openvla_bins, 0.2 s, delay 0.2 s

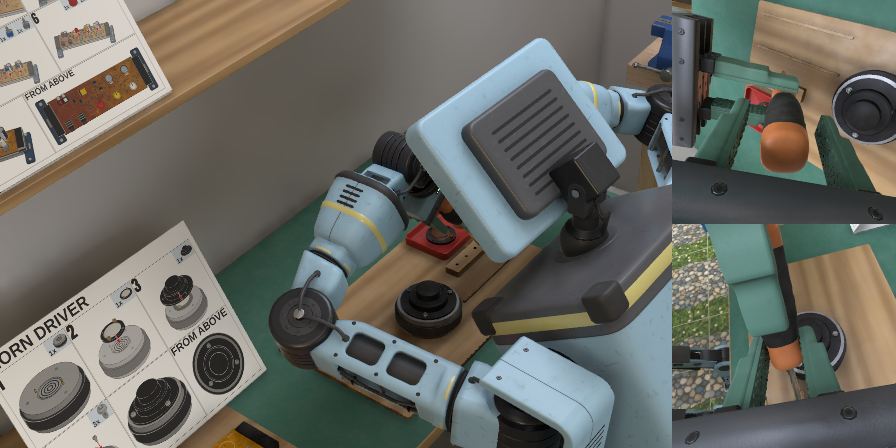R 212 -9 1919, -45 89 -9, -77 -34 54, 26. L 191 -23 1881, 43 37 82, -47 87 -15, 56. Base. Camera 1360, -7 -80 -60

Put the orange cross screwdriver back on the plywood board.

133 132 134 139 133 120 0 107 134 102 128 128 128 141 128 128 128
